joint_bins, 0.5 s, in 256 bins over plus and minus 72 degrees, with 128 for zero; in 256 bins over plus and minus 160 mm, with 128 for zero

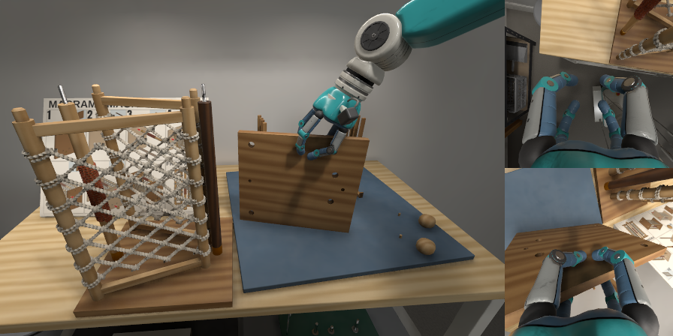R joints 83 59 -103 80 125 -39 1, 566 -265 201, 22 41 -89, 92 22 33, 18, tips 0 -14 122, 15 0 122, 0 17 122, -17 0 123. L joints 86 69 -101 128 -120 59 38, 424 253 219, 36 -3 -93, 61 -75 25, 46, tips 0 30 123, 30 0 123, 0 -30 123, -30 0 123. Torso joints 569. Base. Head -17 27. Camera 164 -27 393, 85 -26 -45, -29 -96 0

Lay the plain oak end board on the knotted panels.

134 132 129 131 128 122 131 6 128 127 129 128 128 128 128 128 128 128 128 128 128 128 128 128 128 128 128 92 128 128 128 128 128 128 128 128 128 128 128 128 128 128 128 128 128 128
